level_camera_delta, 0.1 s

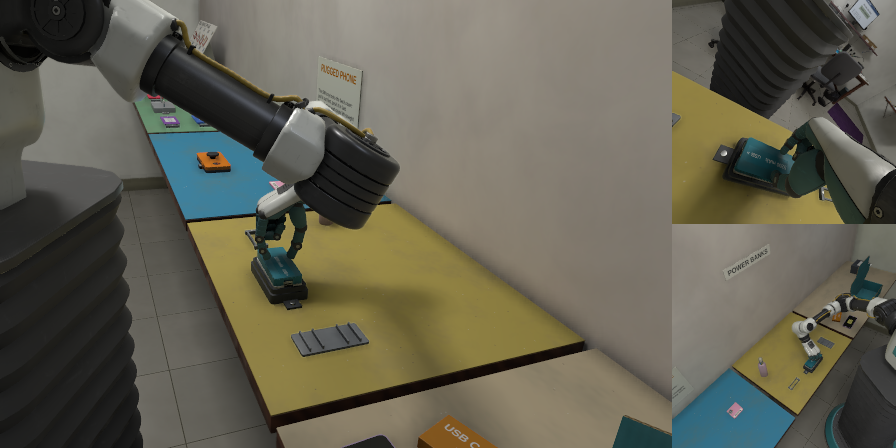R -74 431 886, 0 100 0, -98 0 -21, 15, tips 15 26 124, 15 68 126, 6 44 74, -10 40 66, -22 39 60. Base. Camera 1381, 2 39 92, 100 -6 0

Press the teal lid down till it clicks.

R500500500500500500498t500501500i500498499m500500500r500500500l500500500 B500500500
